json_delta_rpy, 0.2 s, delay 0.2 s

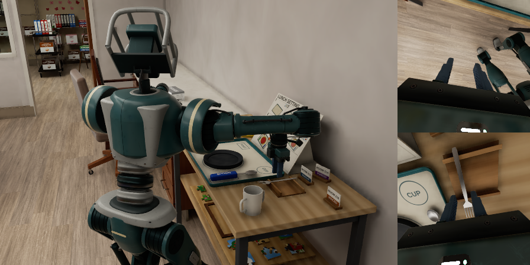R 421 -359 863, 0 -1 -100, -71 -70 0, 32. L 410 200 946, 0 0 -100, -72 -70 0, 46. Base. Camera -937 -749 1562, 82 46 -35, 49 -87 -1

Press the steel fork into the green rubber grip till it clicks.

{"right": {"position": {"x": -1.8, "y": 0.2, "z": -10.4}}}
